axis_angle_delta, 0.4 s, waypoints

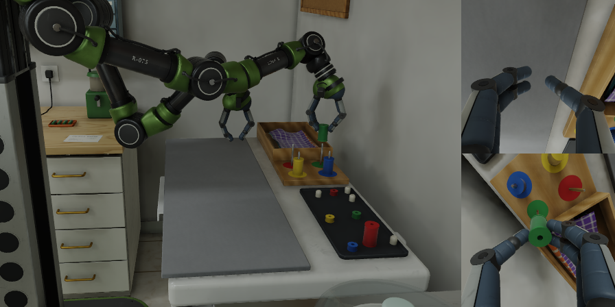R 778 3 143, -2 -1 -100, -87 49 2, 21, tips 0 -19 145, 12 20 146, -12 19 147. L 530 122 80, 0 0 -100, 100 1 0, 19, tips 0 18 145, 12 -17 146, -12 -17 146. Base. Camera 342 -1245 513, 12 93 -34, 99 -12 2

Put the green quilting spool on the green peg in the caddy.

right position: 0.0 0.0 -0.6; rotation: 0.99 0.03 0.13 0.1; gripper: 0.7; thumb: 0.0 0.8 -0.2; index: 0.0 -0.6 -0.2; middle: 0.0 -0.7 -0.2
left position: 0.0 0.0 0.0; rotation: 1.00 0.02 0.00 0.1; gripper: 1.9; thumb: 0.0 0.0 0.0; index: 0.0 0.0 0.0; middle: 0.0 0.0 0.0
base: 0.0 0.0 0.0
